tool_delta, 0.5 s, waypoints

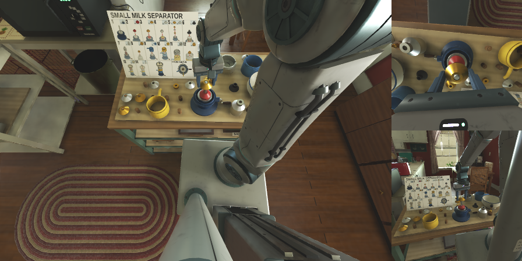R 45 497 414, 1 100 0, -99 1 -15, 55. Base. Head 3 69. Camera 678, 0 93 36, 100 0 0

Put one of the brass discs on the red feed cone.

R501501559500500500497
